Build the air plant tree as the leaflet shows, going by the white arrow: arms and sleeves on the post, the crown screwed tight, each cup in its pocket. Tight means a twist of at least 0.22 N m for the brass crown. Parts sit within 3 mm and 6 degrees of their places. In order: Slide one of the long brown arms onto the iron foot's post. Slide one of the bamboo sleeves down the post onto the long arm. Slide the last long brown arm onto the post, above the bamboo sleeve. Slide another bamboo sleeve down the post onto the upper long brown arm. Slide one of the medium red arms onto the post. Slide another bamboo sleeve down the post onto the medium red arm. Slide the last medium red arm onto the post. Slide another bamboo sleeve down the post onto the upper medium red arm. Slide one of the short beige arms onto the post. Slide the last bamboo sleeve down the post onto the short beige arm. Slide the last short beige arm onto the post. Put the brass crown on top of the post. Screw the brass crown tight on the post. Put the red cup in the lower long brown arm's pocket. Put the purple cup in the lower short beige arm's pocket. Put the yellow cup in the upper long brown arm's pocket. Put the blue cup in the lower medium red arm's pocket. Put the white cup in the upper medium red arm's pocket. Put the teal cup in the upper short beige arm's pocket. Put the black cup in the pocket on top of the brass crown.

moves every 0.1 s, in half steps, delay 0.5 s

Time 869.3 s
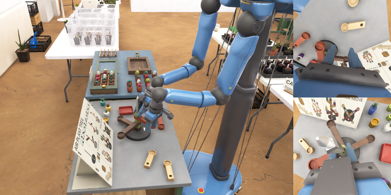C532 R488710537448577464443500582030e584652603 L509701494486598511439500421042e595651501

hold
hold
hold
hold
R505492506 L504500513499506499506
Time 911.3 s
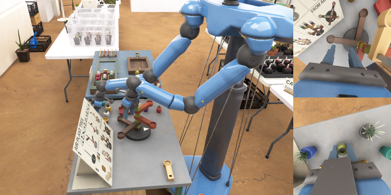C532 R416738576474596498492500600030e510668583 L480702516488599511567500574048e565669499

R547468480501490499500 L553558448496520498500
R534478487500494500500 L538550462497514497500
R523488492 L523544475497508497500
R510496496 L512534489499504499500
L503522497
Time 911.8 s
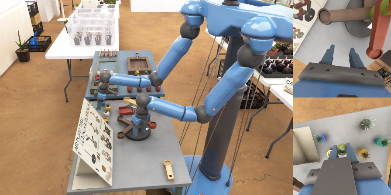C532 R427722571474596495483501599030e522675582 L497720499493599509582500557048e581678493

L500510500
L500502500499500501500
hold
hold
R500498500
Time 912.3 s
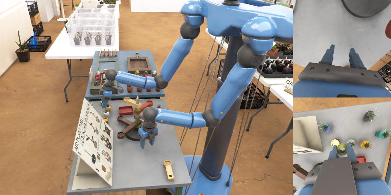C532 R433717568474596494480500598030e526677582 L505732492496600508587500548048e587680491

hold
R500498500
hold
R500498500
hold
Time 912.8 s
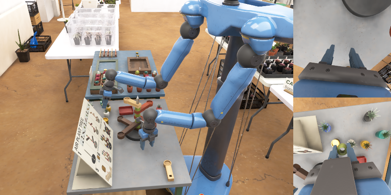C532 R433717568474596494480500598030e526677582 L505732492495600508587500548048e587680492

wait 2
R500492500e500492500 L500492500e500492500
R500478500e500480500 L500480500e500480500
R500464500e500466500 L500466500e499466499
R501454501e499458501 L500454500e499460499
R501446501e497456500 L500444500e499458499
R500452500e497458500 L501452499e500458500
R500458500e500458500 L501460499e500458500
